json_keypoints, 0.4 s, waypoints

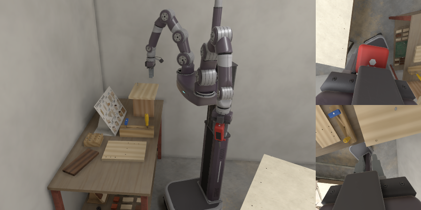R 277 -372 1221, 0 1 -100, -41 -91 -1, 22. L 83 473 1197, 0 0 -100, 77 -64 0, 46. Base. Camera 632 1461 1908, -19 -87 -45, -98 22 0
{"right": {"points": [276.8, -372.9, 1341.0, 285.3, -352.6, 1221.1, 267.9, -391.2, 1220.9]}, "left": {"points": [82.8, 472.7, 1317.4, 108.2, 452.3, 1197.3, 57.5, 494.1, 1197.5]}, "base": [0.0, 0.0, 0.000]}

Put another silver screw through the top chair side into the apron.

{"right": {"points": [276.4, -373.2, 1341.2, 285.1, -352.6, 1221.3, 267.3, -392.1, 1221.0]}, "left": {"points": [82.1, 472.1, 1318.8, 103.8, 455.0, 1198.8, 60.8, 490.5, 1198.9]}, "base": [-6.0, -10.6, -0.112]}
